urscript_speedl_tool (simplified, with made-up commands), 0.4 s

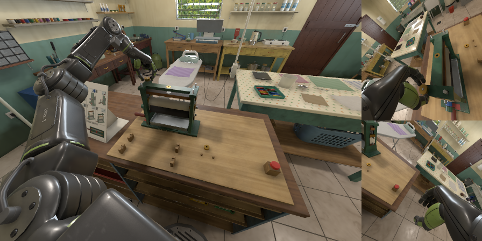R 450 184 35, 0 100 0, 26 0 96, 34, tips 15 22 125, 21 72 125, 4 71 125, -12 72 121, -27 74 109. L -171 248 597, 0 100 -1, -95 0 -30, 30, tips 15 -25 124, 24 -69 125, 6 -69 125, -10 -41 60, -21 -39 55. Base. Head 30 42. Camera 527, 0 67 74, 100 0 0

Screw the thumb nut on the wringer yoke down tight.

right: speedl(in_tool([0.001, -0.001, -0.001, 0.00, 0.00, 0.00]), a=5)
right: rq_move(165)
right: set_thumb([0.000, 0.000, 0.000])
right: set_index([0.000, 0.000, 0.000])
right: set_middle([0.000, 0.000, 0.000])
right: set_ring([0.000, 0.000, 0.000])
right: set_little([0.000, 0.000, 0.000])
left: speedl(in_tool([0.003, 0.001, -0.001, 0.00, 0.00, -1.73]), a=5)
left: rq_move(173)
left: set_thumb([0.000, 0.000, 0.000])
left: set_index([0.000, 0.000, 0.000])
left: set_middle([0.000, 0.000, 0.000])
left: set_ring([0.000, 0.000, 0.007])
left: set_little([-0.001, 0.000, 0.007])
set_base([0.000, 0.000, 0.000])
set_head([0.00, 0.00])
